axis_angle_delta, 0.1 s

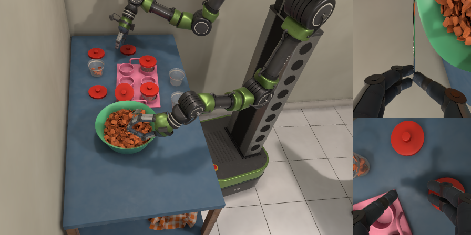R 592 -373 872, 28 -5 -96, -51 -85 -11, 47, tips 0 -32 145, 12 32 147, -12 32 147. L 697 251 960, 92 -33 -21, -4 44 -89, 0, tips 0 9 144, 12 -5 146, -12 -5 145. Base. Camera 886 944 1839, -31 -59 -75, -93 35 11

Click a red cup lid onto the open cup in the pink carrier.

right position: -4.2 -3.5 -0.8; rotation: 0.24 0.63 -0.74 18.4; gripper: 4.1; thumb: 0.0 0.4 -0.1; index: 0.0 -0.4 -0.1; middle: 0.0 -0.4 -0.1
left position: 0.0 0.0 0.0; rotation: -0.44 0.89 0.08 0.2; thumb: 0.0 -2.5 -1.4; index: 0.0 2.2 -1.4; middle: 0.0 2.3 -1.4
